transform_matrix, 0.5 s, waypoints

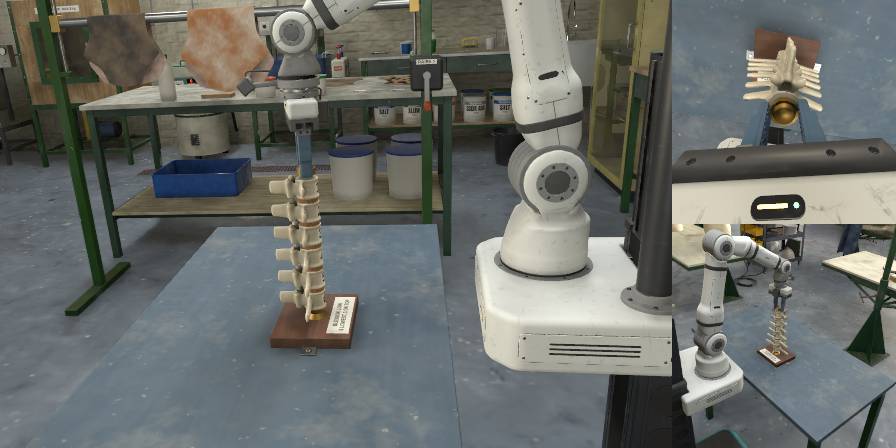R 467 38 303, 0 0 -100, 29 -96 0, 31. Base. Camera 245 1035 557, 16 -93 -33, -99 -15 -6
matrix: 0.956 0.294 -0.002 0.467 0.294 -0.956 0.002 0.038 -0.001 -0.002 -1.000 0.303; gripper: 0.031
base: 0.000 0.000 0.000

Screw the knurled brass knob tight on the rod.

matrix: 0.951 0.309 -0.002 0.467 0.309 -0.951 0.002 0.038 -0.001 -0.002 -1.000 0.303; gripper: 0.046
